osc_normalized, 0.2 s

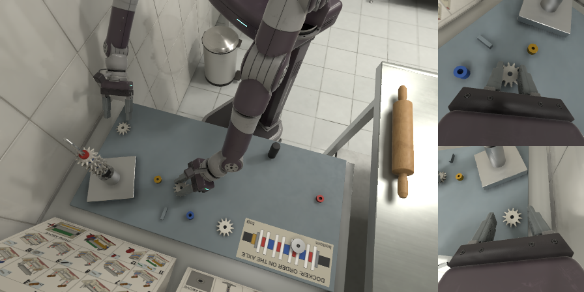R 583 -64 77, 51 54 -67, 72 -69 0, 67. L 548 275 36, 68 -29 -67, -40 -92 -1, 33. Base. Camera 593 533 849, -26 -33 -91, -80 61 1

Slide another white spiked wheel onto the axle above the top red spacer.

[0.000, 0.000, 0.000, 0.000, 0.000, 0.000, -0.42, 0.004, -0.002, 0.114, 0.000, 0.000, 0.000, 0.34, 0.000, 0.000, 0.000]
